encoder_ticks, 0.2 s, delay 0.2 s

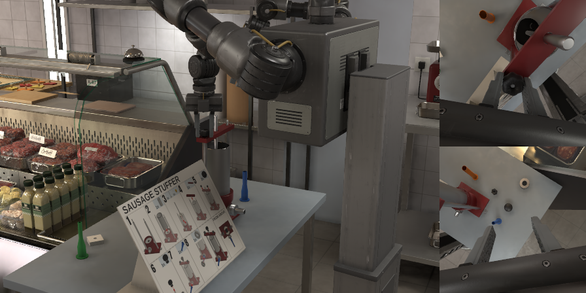R joints 110 62 -104 97 -71 15 -103, 554 -414 413, 24 29 -93, 77 -64 0, 60. L joints 115 -12 -122 99 -49 19 -39, 443 -45 326, 0 0 -100, -86 -51 0, 30. Torso joints 933. Base. Camera -587 1459 842, 52 -80 -29, -84 -54 0
3301,2758,864,3148,1241,2222,880,60,3362,1912,657,3174,1487,2267,1605,30,933,0,0,2048

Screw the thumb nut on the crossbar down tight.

3300,2758,864,3148,1242,2221,880,60,3362,1911,654,3172,1490,2268,1068,0,934,0,0,2048
